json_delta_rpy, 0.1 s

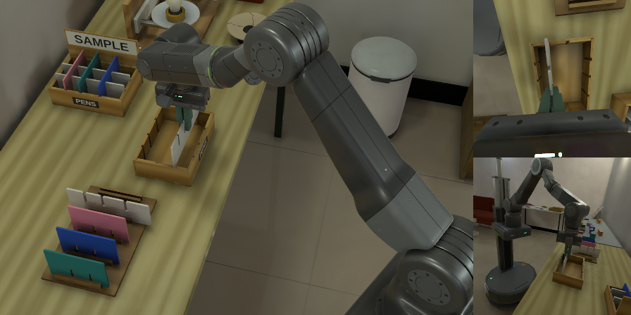R 710 -48 101, -1 0 -100, 89 45 0, 3. Base. Camera -44 632 1119, 44 -50 -75, -75 -66 1

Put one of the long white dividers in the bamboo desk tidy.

{"arm": {"position": {"x": 0.8, "y": 0.2, "z": -7.1}, "rotation": {"roll": -0.1, "pitch": -0.3, "yaw": 0.0}, "grip": 0.00}}
